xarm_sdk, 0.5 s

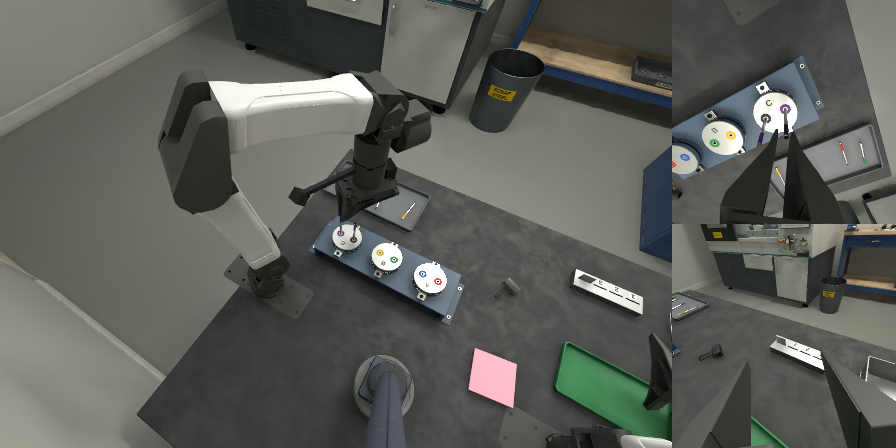R 283 -368 128, 80 53 -27, 58 -81 14, 75. L 222 208 127, 0 1 -100, 63 77 0, 14. Camera -99 36 633, 48 28 -83, 51 -86 0
right.set_servo_cartesian([283.4, -368.5, 127.7, 153.0, -72.3, 61.5])
right.set_gripper_position(850)
left.set_servo_cartesian([221.5, 207.7, 127.1, 179.7, -0.3, 140.8])
left.set_gripper_position(155)

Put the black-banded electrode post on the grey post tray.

right.set_servo_cartesian([283.3, -368.7, 127.7, 153.0, -72.3, 61.5])
left.set_servo_cartesian([219.5, 206.5, 127.0, 180.1, -0.3, 80.2])
